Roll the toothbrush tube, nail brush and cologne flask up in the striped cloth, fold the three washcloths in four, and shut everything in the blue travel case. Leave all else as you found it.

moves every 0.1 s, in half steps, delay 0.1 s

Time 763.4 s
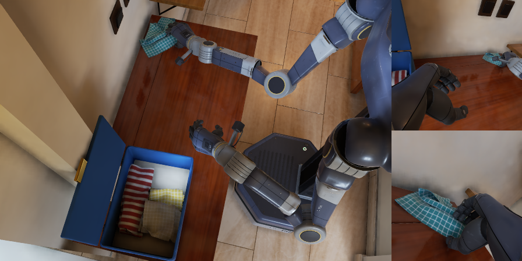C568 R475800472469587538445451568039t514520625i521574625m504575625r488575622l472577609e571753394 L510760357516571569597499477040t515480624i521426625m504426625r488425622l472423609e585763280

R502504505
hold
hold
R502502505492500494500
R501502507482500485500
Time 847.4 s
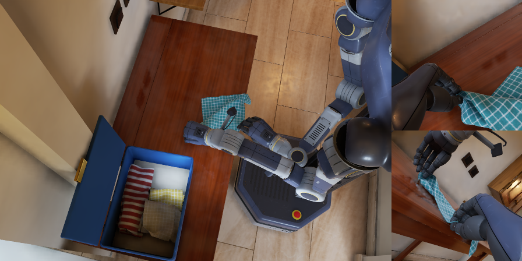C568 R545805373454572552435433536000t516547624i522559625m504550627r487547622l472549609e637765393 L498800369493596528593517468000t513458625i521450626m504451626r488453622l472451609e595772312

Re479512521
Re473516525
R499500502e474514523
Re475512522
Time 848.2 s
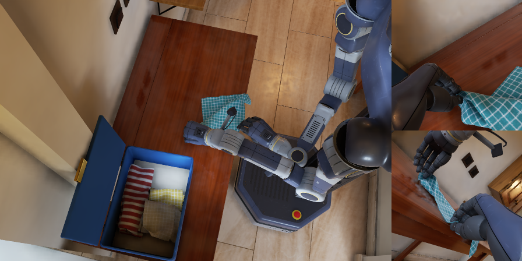C568 R545804373454572552435433536000t517547624i522559625m504550627r487547622l472549609e629770401 L498800369493596528593517468000t513458625i521450626m504451626r488453622l472451609e595773312

R498466510495498502500 L506470496499498502500
R492466518489494504500 L505470494501498503500
R489466524488492503500 L501470492501498503500
R489468524488492503500 L500470491501496503500
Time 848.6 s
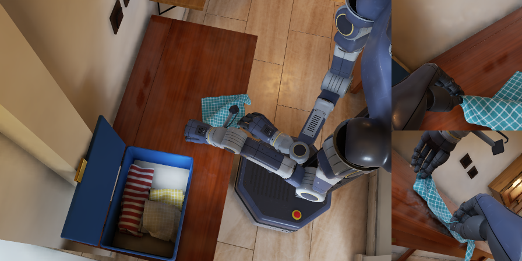C568 R544798375452573548435434537000t517547624i522559625m504550627r487547622l472549609e627771407 L499794368491595528593518469000t513458625i521450626m504451626r488453622l472451609e595772312

R488468521488492503500 L500470491500496504500
R489468519488492503500 L500472491
R490468522488492503500 L500470491501498503500
R488468521488492503500 L500470491500496504500
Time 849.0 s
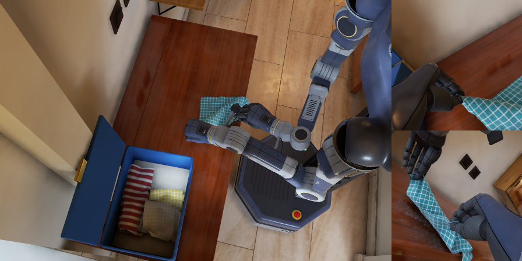C568 R541791379448577538434436539000t517548624i522559625m504550627r487547622l472549609e618772421 L499787366489595528594520471000t513458625i521450626m504451626r488453622l472451609e594772312

R488468521486492502500e456490553 L501472494
R490468522486492502500e462486549 L502472495501498503500
R490468522488494501500e464484550 L505472494501498503500
R490468522488492503500e468482547 L503470493500496504500
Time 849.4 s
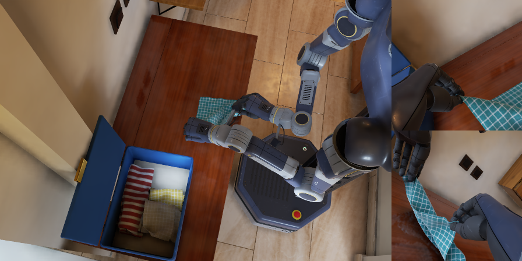C568 R538784384444579526432439541000t517548624i522559625m504550627r487547622l472549609e607770434 L498781364486595529594522473000t513458625i521450626m504451626r488453622l472451609e593772312

R488468521488492503500e474482548 L503470493
R488470521488492503500 L504470495500498504500
R491470520488492503500 L506472496
R490468522488492503500 L508472497499496502500
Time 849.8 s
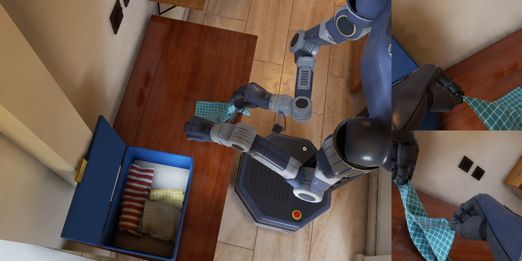C568 R535778388442580514431442543000t517548624i522559625m504550627r487547622l472549609e601766445 L499774363482594528594525476000t513458625i521450626m504451626r488453622l472451609e592772312

R488468521488492503500 L507470494501496503500
R488470521488492503500 L509472495500498504500
R490470522488492503500 L508472497500498504500
R490468522488492503500 L510472498501498503500
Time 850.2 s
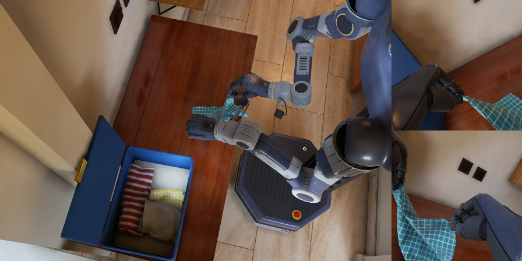C568 R532771392439579503429445544000t517548624i522559625m504550627r487547622l472549609e598760454 L500768362479594528594527478000t513458625i521450626m504452626r488453622l472451609e591772311

R488468521486492502500 L510472498501496503500
R488470521486492502500 L510472498
R488470521488492503500 L510472498500498504500
R488468521488492503500 L512472499500498504500
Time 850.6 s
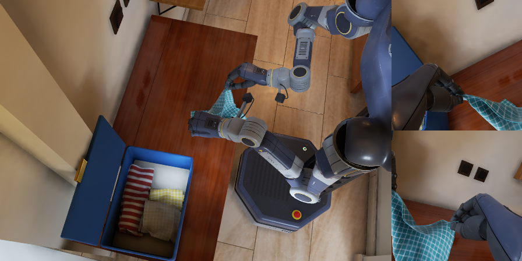C568 R529764397438578490427448545000t517548624i522559625m504550627r487547622l472549609e599754464 L501762361477593528594529480000t513458625i521449626m504451626r488453622l472451609e589772311

R490468522488492503500 L513472499501496503500
R491470520488492503500 L513472499501496503500
R489470519488492503500 L513472501499498502500
R488470521488492503500 L513472501498498504500
